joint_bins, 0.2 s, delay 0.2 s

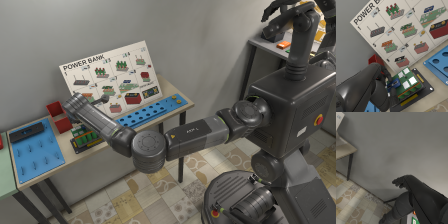R joints 137 68 -69 116 -79 110 -130, 359 -297 340, 0 0 -100, 100 0 0, 96, tips 15 -12 123, 21 106 124, 4 106 125, -13 107 122, -28 104 102. L joints 117 84 -103 67 103 -60 -22, 494 639 81, 0 0 -100, -100 3 0, 9, tips 18 -30 107, 19 -62 108, 6 -45 63, -10 -43 56, -22 -42 51. Torso joints 188. Base. Camera -253 716 761, 62 -40 -67, -56 -83 -2

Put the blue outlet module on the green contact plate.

129 128 127 128 128 128 128 255 128 128 128 128 128 128 128 128 128 128 128 128 128 128 128 151 127 101 128 132 130 127 0 128 128 128 128 128 128 128 128 128 128 128 128 128 128 128 127 128 128 128
